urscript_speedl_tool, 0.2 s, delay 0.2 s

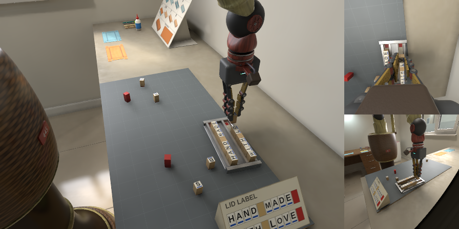R 184 421 504, 8 100 2, 97 -8 22, 17. Camera 522, -1 65 76, 100 2 0

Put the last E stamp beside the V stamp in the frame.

speedl(in_tool([-0.001, 0.000, 0.041, 0.00, 0.00, 0.00]), a=5)
rq_move(229)
